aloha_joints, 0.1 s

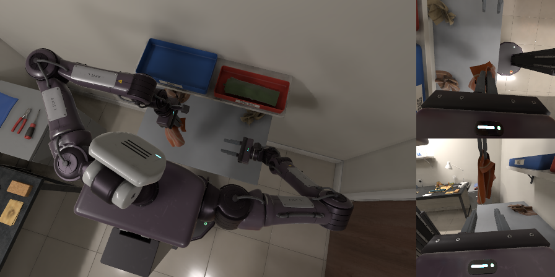R joints 67 77 -122 105 3 55 39, 333 -169 1043, 2 99 -17, 100 -2 0, 40. L joints 103 40 -95 131 -71 9 92, 342 45 1163, 0 -25 -97, -100 2 -1, 3. Torso joints 900. Base. Camera 66 -163 2041, 27 8 -96, 27 -96 0
[1.798, 0.701, -1.659, 2.287, -1.240, 0.156, 1.603, 0.02, 1.173, 1.343, -2.134, 1.835, 0.058, 0.962, 0.680, 0.36, 0.900, 0.000, 0.000, 0.000]

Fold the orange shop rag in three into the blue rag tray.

[1.798, 0.701, -1.659, 2.287, -1.240, 0.156, 1.603, 0.03, 1.173, 1.343, -2.134, 1.835, 0.058, 0.963, 0.680, 0.36, 0.900, 0.000, 0.000, 0.000]
